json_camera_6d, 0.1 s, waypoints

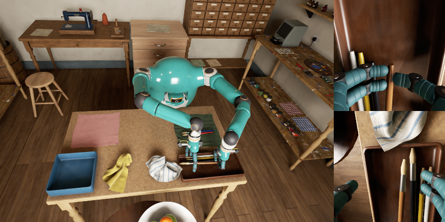R 132 271 1056, -3 88 47, -14 -47 87, 101, tips 0 -59 145, 12 58 147, -12 59 146. L 290 295 1119, -9 70 71, 7 72 -69, 6, tips 0 13 129, 12 -10 131, -12 -11 131. Base. Camera 1000, 7 -72 -69
{"right": {"position": [0.132, 0.271, 1.056], "rotation": [-0.990, 0.036, -0.134, -0.135, -0.471, 0.872], "gripper": 0.101, "thumb": [0.000, -0.059, 0.145], "index": [0.012, 0.058, 0.147], "middle": [-0.012, 0.059, 0.146]}, "left": {"position": [0.290, 0.295, 1.119], "rotation": [0.994, 0.014, 0.110, 0.067, 0.718, -0.693], "gripper": 0.006, "thumb": [0.000, 0.013, 0.129], "index": [0.012, -0.010, 0.131], "middle": [-0.012, -0.011, 0.131]}, "base": [0.000, 0.000, 0.000]}

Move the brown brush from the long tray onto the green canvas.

{"right": {"position": [0.133, 0.271, 1.056], "rotation": [-0.990, 0.037, -0.135, -0.136, -0.469, 0.873], "gripper": 0.101, "thumb": [0.000, -0.059, 0.145], "index": [0.012, 0.058, 0.147], "middle": [-0.012, 0.058, 0.146]}, "left": {"position": [0.290, 0.295, 1.119], "rotation": [0.994, 0.015, 0.110, 0.066, 0.719, -0.692], "gripper": 0.000, "thumb": [0.000, 0.011, 0.127], "index": [0.012, -0.007, 0.129], "middle": [-0.012, -0.009, 0.129]}, "base": [0.000, 0.000, 0.000]}
